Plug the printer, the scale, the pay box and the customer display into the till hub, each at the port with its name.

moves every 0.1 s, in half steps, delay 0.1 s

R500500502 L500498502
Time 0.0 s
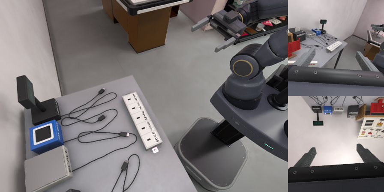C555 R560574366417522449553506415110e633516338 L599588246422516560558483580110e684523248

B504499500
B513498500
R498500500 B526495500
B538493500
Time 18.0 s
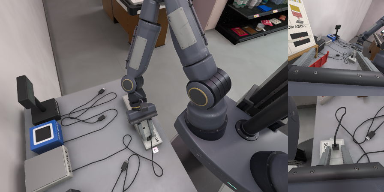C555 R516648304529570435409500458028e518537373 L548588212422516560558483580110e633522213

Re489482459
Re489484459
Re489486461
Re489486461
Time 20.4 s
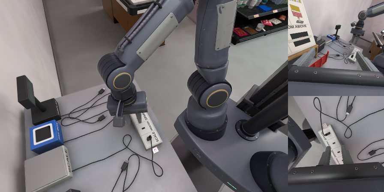C555 R500619304519598499402519500028e536516347 L548588211422516560558483580110e634522213

R481502433534518499500
R481502433534516501500
R481506433534516501500
R481510435534516499500
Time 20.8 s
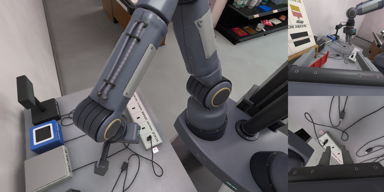C555 R495620289520595523403517517028e517524334 L548588211422516560558483580110e634522213

R483520439534516499500
R486534445534516501500
R489548457534516501500
R492560471534514499500
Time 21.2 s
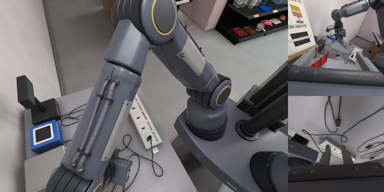C555 R492627277525586544406511533028e504536312 L548588211422516560558483580110e634522213

R495566486532514500500
R500568496532514500500
R502556502526512500500
R502536504516508501500
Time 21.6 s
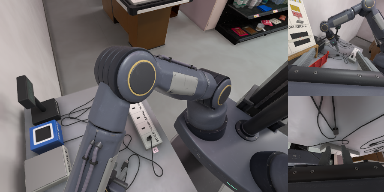C555 R491641274531573561410502544028e498551296 L548588211422516560558483580110e634522213

R502518504510504501500
R502508502
hold
hold
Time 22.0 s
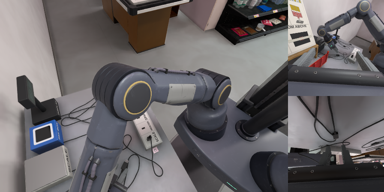C555 R491644275532570563411500545028e497554294 L548588211422516560558483580110e634522213

hold
hold
R500498502
R500496504
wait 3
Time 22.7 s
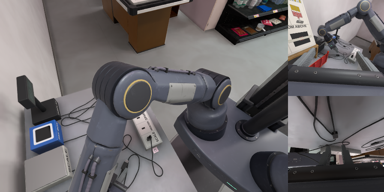C555 R491644275532571563411500545028e497554294 L548588211422516560558483580110e634522213

R502504502498500496500
R502512504495500490500
R503520508491498483500
R505530512486496477500
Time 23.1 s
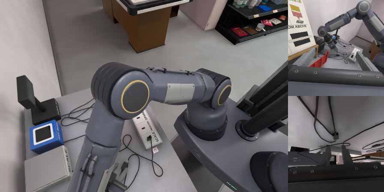C555 R491646276537570561411508545028e495556295 L548588211422516560558483580110e634522213

R507540515489498481500
R509542517495500488500
R509530515
R505516510
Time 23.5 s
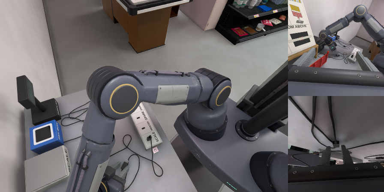C555 R493655279543569558412520543028e492561297 L548588211422516560558483580110e634522213

hold
hold
R502498500498500500472
hold
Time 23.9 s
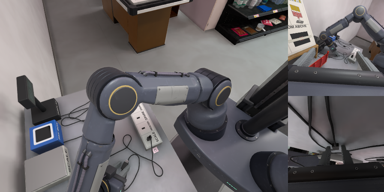C555 R493655279543570557412520543028e491561298 L548588211422516560558483580110e634522213

R502498502500500500500
hold
hold
hold
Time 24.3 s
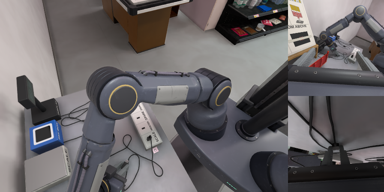C555 R493655279543569557412520543017e491561298 L548588211422516560558483580110e634522213

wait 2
R500488502496498500500
R500474502492496501500
R502454502484494501500
R504440502474492502500
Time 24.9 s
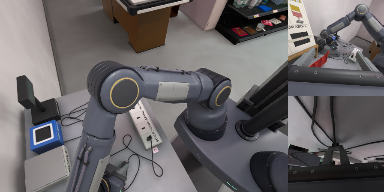C555 R493650279541573554410522539017e493555301 L548588211422516560558483580110e634522213

R504430504468490502500
R502426506466490503500
R505426510466490503500
R507428517466490503500
